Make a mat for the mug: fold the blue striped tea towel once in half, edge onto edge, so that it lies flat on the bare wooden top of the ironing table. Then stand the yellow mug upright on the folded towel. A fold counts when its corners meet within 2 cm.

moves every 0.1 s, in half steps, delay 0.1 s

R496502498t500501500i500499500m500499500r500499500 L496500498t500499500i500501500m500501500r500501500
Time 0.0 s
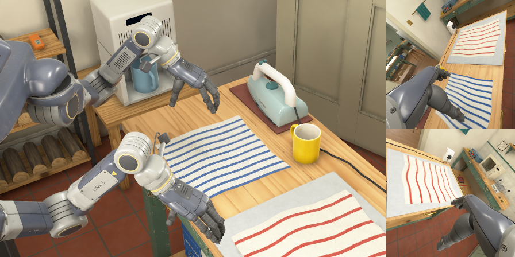C539 R480749473500600500595500469096t515488623i521606624m504606625r487607622l472604602e402753491 L481739573500600500405500531096t515512623i521394624m504394625r487393622l472396602e410744608

R495504510500496498500t500509501i500491501m500491500r500491500l500493504 L502504502t500491501i500509501m500509500r500509500l500507504
R494506528498488498500t500512501i500487501m500488500r500488500l500491505 L510508505500504498500t500488501i500513501m500512500r500512500l500509505
R492510548496478498500t500515501i500486501m500488500r500488500l501491504 L517512511502506498500t500485501i500514501m500512500r500512500l501509504
R489514563496470496500t500513500i500488500m500488500r500488500l501490504 L523518516502508498500t500487500i500512500m500512500r500512500l501510504
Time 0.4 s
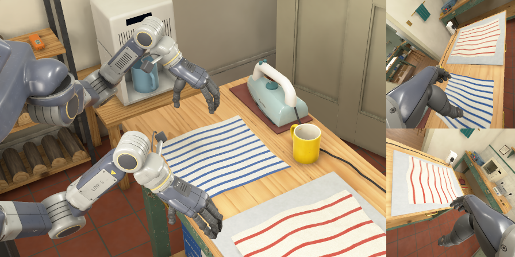C539 R479750477501600499597499475082t515498624i521594625m504596625r487596622l472597606e400754491 L482740574500600500405500532082t515502624i521406625m504404625r488403622l472403606e410744608

R489516569496466494500t500512500i500489500m500488500r500488500l500492502 L531522518502512498500t500488500i500511500m500512500r500512500l500508502
R487516565496464494500t500506500i500491500m500488500r500489500l500491502 L538526523502516498500t500494500i500509500m500512500r500512500l500509502
R489514561496462494500t500505500i500495500m500495500r500495500 L542528525502518496500t500495500i500505500m500505500r500505500
R490514557496462494500t500501500i500500499m500500499r500496500l500495500 L542530525504518496500t499500500i500500499m500500499r500504500l500505500
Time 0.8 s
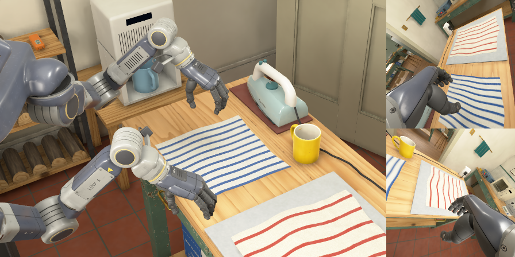C539 R477753491505600496600495501056t515511624i521581626m504582625r488582622l472586609e395758491 L490745579501600501409500542056t515489624i521419626m504418625r488418622l472414609e412746607

R490514555496462494500t501513499i500494499m500498499r500498500e486506503 L540532525504520496500t500487499i500506499m500502499
R490514553496464496500t500502500i500499500m500497500e488504503 L536532525504520494500t500497500i500501500m500502500
R490514551496464496500t500512499i500493500m500495500e492504501 L534532523504520494500t501488499i500507500m500504500
R490514549496462494500t499496500i500502500m500499500e494506498 L535532521504520496500t500504500i500498500m500501500
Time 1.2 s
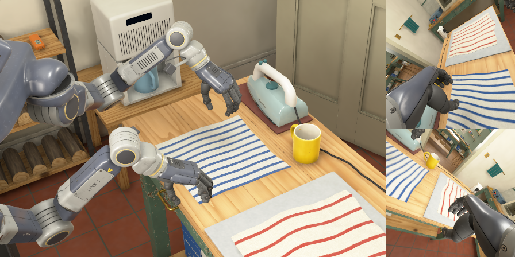C539 R476755504510599495595491530046t516518624i521578625m504580625r488580622l472582609e391760491 L500752585504600504416502555046t515482624i521422625m504420625r488420622l472418609e415746605

R490516547496462494500i500502500m500501500e494506498 L533532519502522496500i500498500
R490516547496464494500 L531532518502522496500
R490516547496464494500 L529534518504520496500
R490516545496462494500 L529536520504520494500
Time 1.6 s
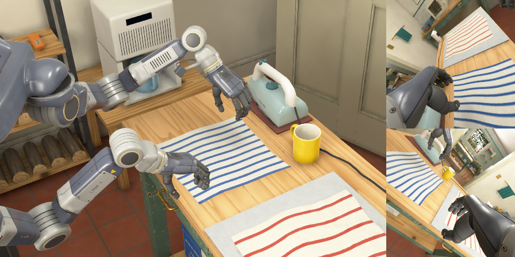C539 R474759515516599496583489555049t515515624i521579625m504580625r488580622l472582609e390762490 L507759589507600505427502568049t515485624i521421625m504421625r488420622l472418609e419746604

R491516543496462496500 L529538520504520494500
R491516543496464496500 L529540518504520496500
R491516543496464494500 L531542518504520496500
R491518543496462494500 L531544518504520496500e531482494
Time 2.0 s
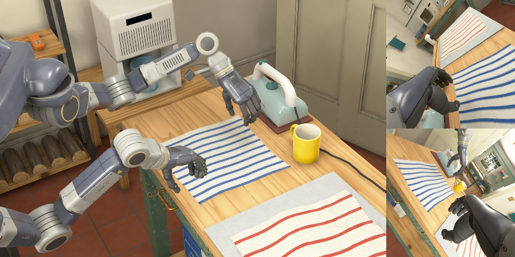C539 R473762525521598498563488577050t514515624i521579625m504580625r488580622l472582609e390763489 L514768594511599506438502578050t515485624i521421625m504421625r488420622l472418609e424745603

R491520543496462494500 L527544516504520496500
R493520544498464494500 L525542516502518496500
R492520546498464494500 L523538516502514496500
R490520545496462496500e513484509 L521534512502510496500
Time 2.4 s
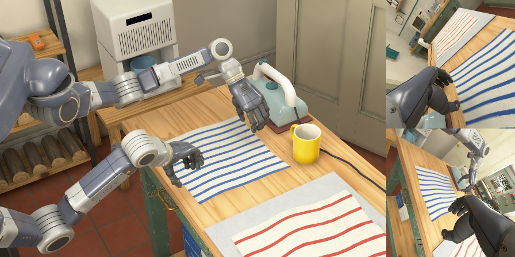C539 R472766535525597502538488592050t514515624i521579625m504580625r488580622l472582609e392763488 L521777598514599506450501586050t515485624i521421625m504421625r488420622l472418609e431742600

R491522543496462496500e513482511 L515528509502508498500
R490522545496464494500 L511522509502506498500
R490524545496464494500 L508516507502504498500
R490524547496464494500 L506512502502504498500
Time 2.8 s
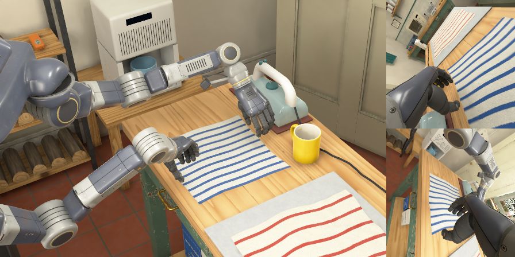C539 R471771546528596506511491599050t514515624i521579625m504580625r488580622l472582609e394760489 L525783601516599507455501589050t515485624i521421625m504421625r488420622l472418609e436740598

R492524550496464494500 L502506500
R492526552496462494500
R490530553496462494500
R490530557496464494500
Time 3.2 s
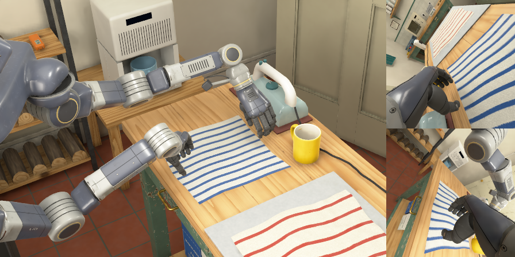C539 R469776557530595511482494598050t514515624i521579625m504580625r488580622l472582609e399756491 L526784601516598507456500590050t515485624i521421625m504421625r488420622l472418609e438740597

R490528555496468496500
R490526549498472496500
R493522538500480496500
R494516526500486496500
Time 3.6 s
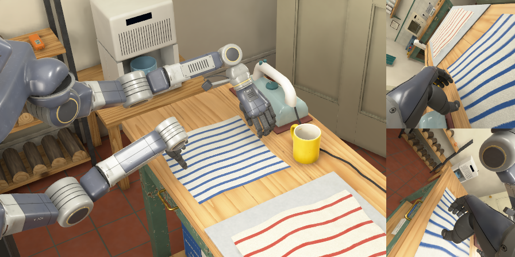C539 R468782569530594516460498591050t514515624i521579625m504580625r488580622l472582609e405747493 L526784601516598507456500590050t515485624i521421625m504421625r488420622l472418609e438740597

R495508516500492498500 L496500498
R496504506
hold
hold
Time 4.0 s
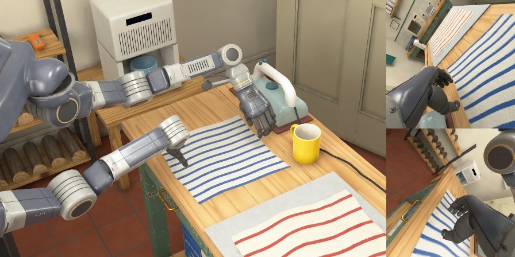C539 R468784573530594517455498589050t514515624i521579625m504580625r488580622l472582609e407742494 L526784601516598507456500590050t515485624i521421625m504421625r488420622l472418609e437740597

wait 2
R496500496
R494500496 L494500498
R492502495
R494502498
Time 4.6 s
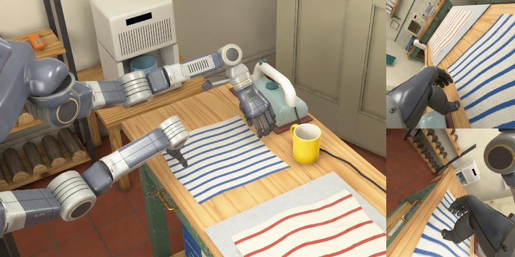C539 R467784572530594517455498589050t514515624i521579625m504580625r488580622l472582609e407743494 L526784601516598507456500590050t515485624i521421625m504421625r488420622l472418609e437740597

hold
hold
R498514500 L498514500498500500500
R496528502 L496528502
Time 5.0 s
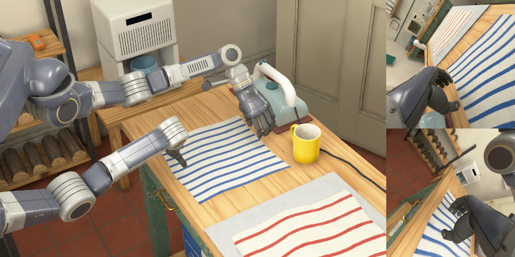C539 R467784572530594517455498589050t514515624i521579625m504580625r488580622l472582609e407743494 L526784601516598507456501590050t515485624i521421625m504421625r488420622l472418609e437740597

R496538500 L496538502
R496540500 L498538502498500498500
R496536500 L498534500
R496528498502500500500 L496528500
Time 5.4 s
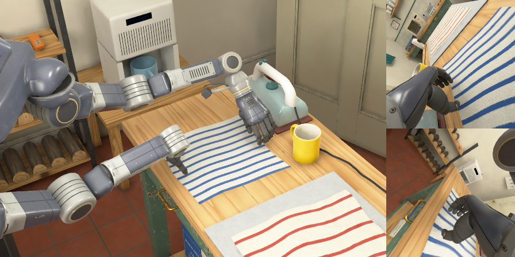C539 R467793573530594517455498589050t514515624i521579625m504580625r488580622l472582609e407744494 L526792602517598506456502590050t515485624i521421625m504421625r488420622l472418609e438742596

R496520498 L496520500
R496516498 L496514498
hold
R498508498
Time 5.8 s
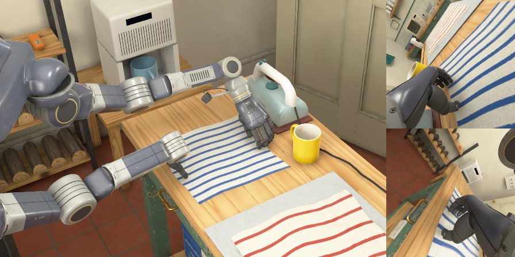C539 R467796573530594518455497589050t514515624i521579625m504580625r488580622l472582609e407744493 L525796602517598506456502590050t514486624i521421625m504421625r488420622l472418609e438743595

Lm500500501
Rt501500501i500501501 L498506500
Rt501504500i500496500m500496500r500496500l500496500 Lt501495500i500504500m500503500r500504500l500504500
Rt501505500i500495500r500495500l500495500 Lm500505500r500505500l500505500
Rm500496501r500495500l500495500 Li500505500m500505500r500505500l500505500
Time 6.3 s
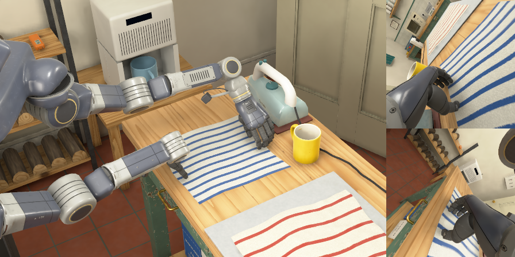C539 R467796573530594518455497589049t515515624i521579625m504579625r488579622l472581609e408744493 L525796602517598506456502590049t514486624i521421625m504421625r488421622l472419609e438743594

Rt500505500i500495500m500496500r500495500l500495500 Lt501495500i500504500m500505500r500505500l500505500
Rm500495500r500495500l500495500 Li500505500m500505500r500505500l500505500
Rt500504500i500495500m500495500r500495500l500495500 Lm500505500r500505500l500505500
Rt501504500i501500500m500495500r500495500l500495500 Lt501500500i500505500m500505500r500505500l500505500
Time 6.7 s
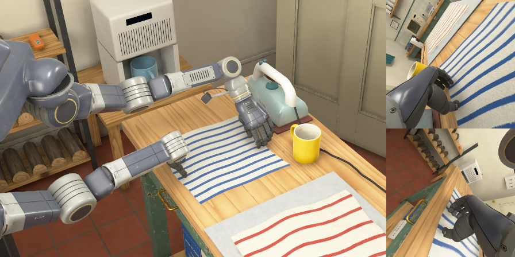C539 R467796573530594518455497589040t514520624i521576625m504573625r488572622l472574609e408743493 L525796602517598506456502590042t514484624i521426625m504428625r488428622l472426609e438743594

Rt501504500m500495500r500495500l500495500 Li500505500m500505500r500505500l500505500
Rt501504500m500495500r500495500l500495500 Lm500505500r500505500l500505500
Rt500505500m500495500r500495500l500495500 Li500505500m500505500r500505500l500505500
Rt500505500m500495500r500495500l500495500 Li500505500m500505500r500505500l500505500
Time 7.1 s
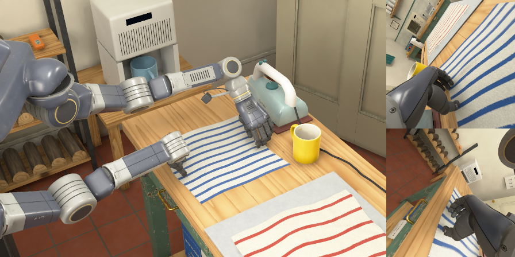C539 R467796573530594518455497589034t515523624i521577625m504567625r488566622l472568609e408744493 L525796601517598506456503590038t514485624i521429625m504434625r488434622l472432609e438743594

Rt500505500i500499500m500495500r500495500l500495500 Li500506500m500505500r500505500l500505500
Rt500505500m500495500r500494500l500495500 Li500507500m500505500r500505500l500505500
Rt500505500m500495500r500494500l500494500 L496508502i500507499m500505500r500505500l500505500
Rt501505500m500495500r500494500l501494500 Li501508499m500505500r500505500l500506500
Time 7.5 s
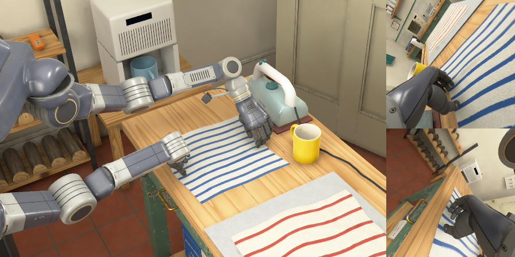C539 R467796573530594518455497589025t514529625i521577625m504560625r488559622l472561609e408744493 L526796601517598505456503590033t515484624i520432626m504441625r488441622l472439609e439743594

Rt501505500m500495500r500494500l501494500 Li501508499m500505500r500505500l500506500
Rt501505500m500495500r500494500l500494500 Lm500505500r500505500l501506500
Rt501505500m500495500r500494500l500495500 Li500506500m500505500r500506500l501506500
Rt500506500m500495500r500495499l500495500 Li500506500m500506500r500506500l501505500
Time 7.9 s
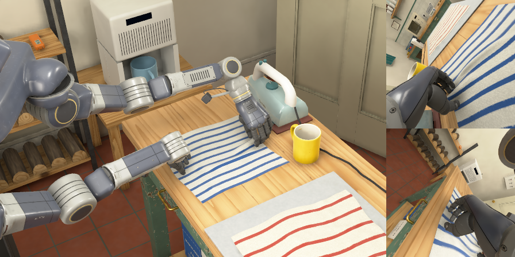C539 R467796573530594518455497589017t515534625i521577625m504554625r488552622l472554609e408743493 L526796601517598505456503590026t515484624i521438626m504447626r488447622l472446609e439743594

Rt500506500m500495500 Li500507499m500505499
Rt500506500m500495500 Li500509499
Rt501507499 Li500508499m500502500
Rt501507499 Li500507499
